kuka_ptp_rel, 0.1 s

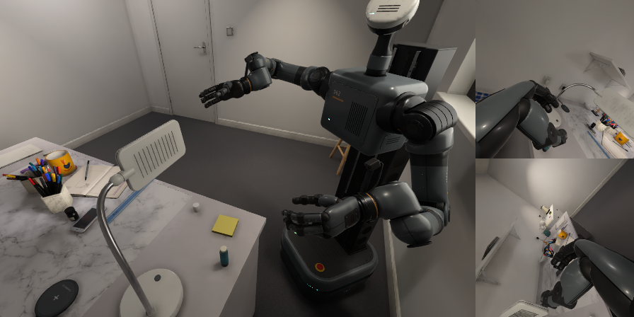R joints 38 86 -18 130 -143 59 -13, 590 -184 393, 79 61 -7, 57 -76 -31, 53, tips 17 12 124, 27 82 125, 6 81 125, -16 80 121. L joints -14 18 29 127 -117 50 -135, 511 289 261, 62 -73 -30, -77 -63 -7, 44, tips 17 -18 123, 26 -79 124, 6 -79 124, -13 -40 66. Torso joints 576. Camera 747 589 647, -26 -79 -56, -95 33 -2

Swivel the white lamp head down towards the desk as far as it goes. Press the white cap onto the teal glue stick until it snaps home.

R: PTP_REL {A1 3.10, A2 -2.86, A3 -2.49, A4 -2.72, A5 0.57, A6 0.48, A7 -4.57}
R: GRIP(35.1)
R: SET_middle({middle_x 0.0, middle_y -2.1, middle_z -0.5})
L: PTP_REL {A1 1.82, A2 -0.49, A3 -3.05, A4 0.16, A5 -6.28, A6 1.13, A7 2.59}
L: GRIP(51.7)
